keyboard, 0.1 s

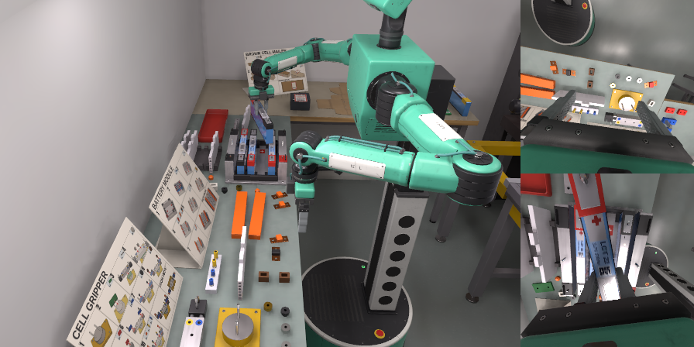R 14 793 1731, 1 100 1, 97 -1 23, 32. L 122 703 872, 0 100 0, -3 0 -100, 110. Base. Camera 1056, 1 55 84, 100 -1 0

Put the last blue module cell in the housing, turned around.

R> d1 f7 s8 e4 x31
